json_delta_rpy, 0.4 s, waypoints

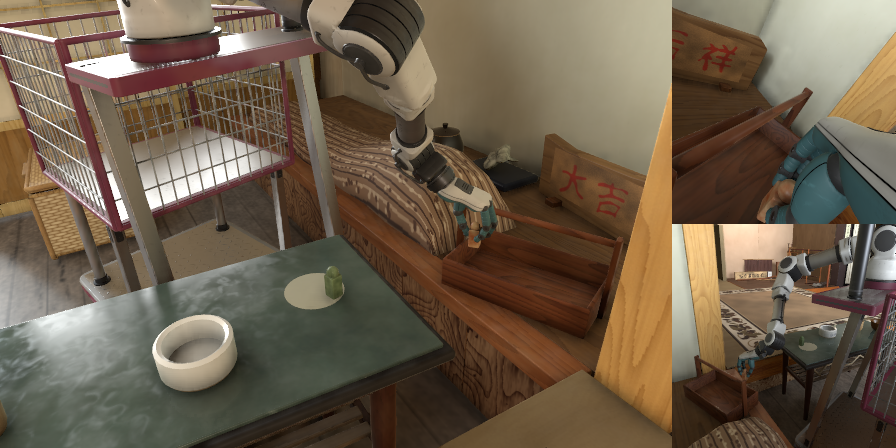R 659 335 441, 10 13 -99, 94 32 14, 19, tips 15 26 125, 21 59 126, 4 60 126, -12 53 122. Camera 1154 -532 1002, -65 59 -48, 69 72 -6

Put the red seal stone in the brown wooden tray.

{"arm": {"position": {"x": 0.5, "y": 25.3, "z": -67.1}, "rotation": {"roll": -0.4, "pitch": 0.3, "yaw": -0.5}, "grip": 0.05, "thumb": {"thumb_x": 2.2, "thumb_y": 18.2, "thumb_z": -4.5}, "index": {"index_x": -0.7, "index_y": -11.4, "index_z": -4.0}, "middle": {"middle_x": -0.3, "middle_y": -6.5, "middle_z": -3.1}}}
